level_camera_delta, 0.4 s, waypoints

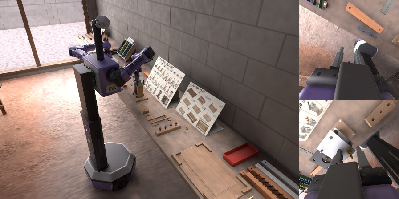R -126 891 1820, 0 100 -1, -14 -1 -99, 43. L -451 878 2166, 0 100 0, 71 0 -71, 34. Base. Camera 1131, 0 52 85, 100 1 0

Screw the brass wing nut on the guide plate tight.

R500500499500501500457 L500500500 B500500500
